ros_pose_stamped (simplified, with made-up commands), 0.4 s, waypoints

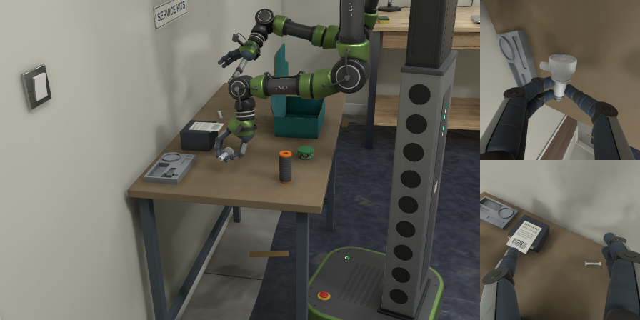R 612 -12 1045, 64 38 -67, 66 -72 21, 126, tips 0 -75 146, 12 74 147, -12 74 147. L 445 314 867, 50 24 -83, -85 -3 -53, 11, tips 0 14 145, 12 -14 147, -12 -14 147. Base. Camera -398 1660 1596, 46 -78 -43, -87 -48 -4
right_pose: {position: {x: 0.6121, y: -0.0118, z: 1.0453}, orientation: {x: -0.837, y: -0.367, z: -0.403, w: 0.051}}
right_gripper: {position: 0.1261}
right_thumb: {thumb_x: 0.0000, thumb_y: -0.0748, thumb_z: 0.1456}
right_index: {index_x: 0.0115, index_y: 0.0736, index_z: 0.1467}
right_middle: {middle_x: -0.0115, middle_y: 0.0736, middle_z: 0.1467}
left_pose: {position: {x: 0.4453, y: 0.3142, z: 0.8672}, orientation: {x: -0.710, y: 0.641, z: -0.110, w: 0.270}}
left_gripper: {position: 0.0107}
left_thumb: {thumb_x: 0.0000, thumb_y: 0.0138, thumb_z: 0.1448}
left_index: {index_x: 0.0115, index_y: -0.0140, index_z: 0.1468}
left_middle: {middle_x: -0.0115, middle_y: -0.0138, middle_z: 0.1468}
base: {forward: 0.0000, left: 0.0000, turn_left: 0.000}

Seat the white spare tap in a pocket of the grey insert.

right_pose: {position: {x: 0.6120, y: -0.0118, z: 1.0454}, orientation: {x: -0.837, y: -0.368, z: -0.403, w: 0.051}}
left_pose: {position: {x: 0.4698, y: 0.3288, z: 0.8705}, orientation: {x: -0.852, y: 0.424, z: -0.093, w: 0.292}}
left_gripper: {position: 0.0000}
left_thumb: {thumb_x: 0.0000, thumb_y: 0.0008, thumb_z: 0.1391}
left_index: {index_x: 0.0115, index_y: -0.0028, index_z: 0.1424}
left_middle: {middle_x: -0.0115, middle_y: -0.0017, middle_z: 0.1419}
base: {forward: 0.0000, left: 0.0001, turn_left: 0.000}
